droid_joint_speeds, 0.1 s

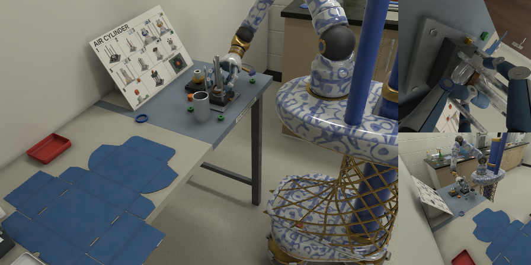R joints 43 49 36 119 43 46 -142, 435 127 870, -3 85 -52, 0 52 85, 60, tips 0 28 103, 37 21 147, -37 22 147. Torso joints 506. Base. Camera -215 1106 1580, 49 -62 -61, -82 -56 -10

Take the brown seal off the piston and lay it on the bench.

[0.02, 0.06, 0.00, -0.02, -0.01, 0.03, -0.04, 0.58, 0.000, 0.000, 0.000, 0.000, 0.000, 0.000, 0.000, 0.000, 0.000, 0.000, 0.000, 0.000, 0.00]
